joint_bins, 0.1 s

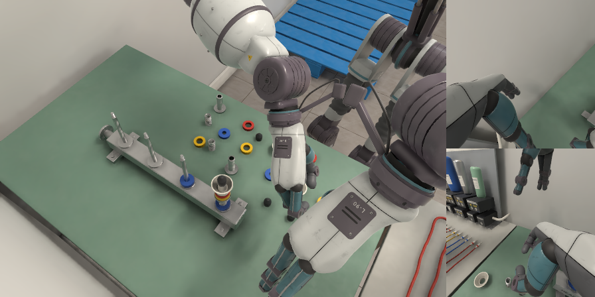R joints 92 32 -96 114 47 -44 79, 585 156 171, -20 41 -89, 90 44 0, 19, tips 24 31 133, 25 86 135, 8 54 93. L joints 66 43 -34 112 43 -95 39, 729 243 322, 0 0 -100, -100 0 0, 119, tips 21 13 152, 30 -130 154, 6 -130 154. Torso joints 523. Base. Camera 900 271 794, -35 -43 -83, -77 64 -2

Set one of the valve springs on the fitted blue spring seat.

122 126 125 122 124 134 124 40 128 128 128 128 128 128 128 128 128 128 128 128 128 128 128 128 255 128 128 128 128 128 128 128 128 128 128 128 128 128
